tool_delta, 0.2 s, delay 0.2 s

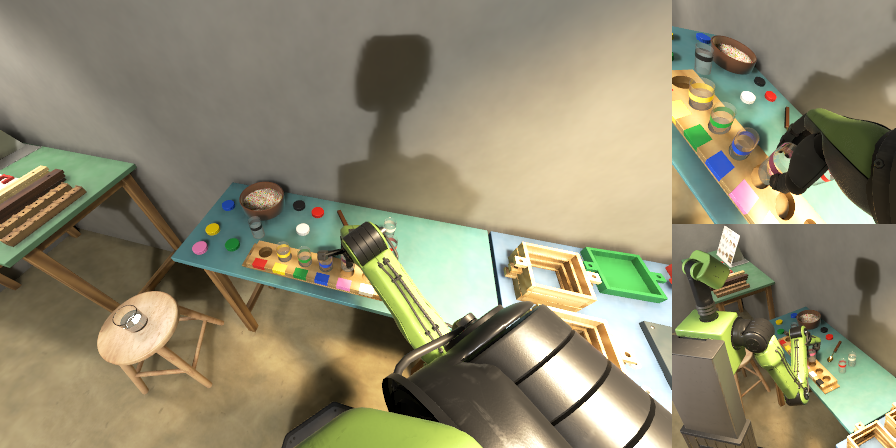R 33 593 401, 0 100 0, -5 0 100, 32, tips 15 20 124, 24 67 125, 6 67 125, -10 43 56. Base. Head -30 49. Camera 702, 0 75 66, 100 0 0

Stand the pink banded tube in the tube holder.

R500500520499503502485t502519496i498489497m500493497r500500500 B500500500 E500500
